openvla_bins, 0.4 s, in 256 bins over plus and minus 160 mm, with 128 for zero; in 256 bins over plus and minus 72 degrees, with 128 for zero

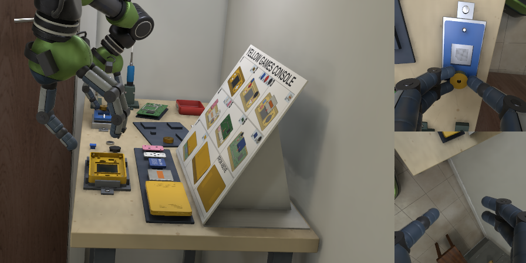R -149 2 921, 36 90 25, 91 -29 -30, 59, tips 0 -38 145, 12 38 147, -12 38 147. L -248 -71 1708, -9 96 26, -99 -4 -17, 16, tips 0 18 144, 12 -16 146, -12 -16 146. Base. Camera 443, 9 -96 -26

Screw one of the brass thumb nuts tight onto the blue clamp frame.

128 128 128 128 128 128 120 128 128 128 128 128 128 128 128 128 129 128 128 136 49 107 46 128 131 128 128 125 128 128 125 128 128 128 128
